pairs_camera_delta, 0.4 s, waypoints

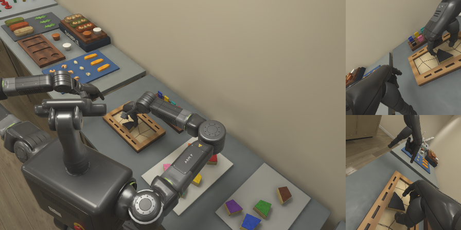R -198 29 1215, -7 68 73, -67 -57 47, 32, tips 15 15 124, 15 79 125, 6 45 65, -10 42 58, -22 41 52. L -378 -50 1218, -6 69 72, -61 55 -57, 72, tips 15 12 123, 15 -106 124, 6 -43 74, -10 -40 66, -21 -39 60. Base. Camera 986, 6 -69 -73

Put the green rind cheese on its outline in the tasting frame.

R: position x=+128 y=+65 z=-63 rotation rx=+0.0 ry=-1.3 rz=-1.4 grip=+14 thumb thumb_x=+0 thumb_y=-9 thumb_z=+0 index index_x=+0 index_y=+9 index_z=+0 middle middle_x=+0 middle_y=-1 middle_z=+8 ring ring_x=+0 ring_y=-2 ring_z=+7 little little_x=+0 little_y=-1 little_z=+6 | L: position x=+1 y=+0 z=+0 grip=-1 thumb thumb_x=+0 thumb_y=+0 thumb_z=+0 index index_x=+0 index_y=+0 index_z=+0 middle middle_x=+0 middle_y=+0 middle_z=+1 ring ring_x=+0 ring_y=+0 ring_z=+0 little little_x=+0 little_y=+0 little_z=+0 | base forward=+0 left=+0 turn_left=+0.0
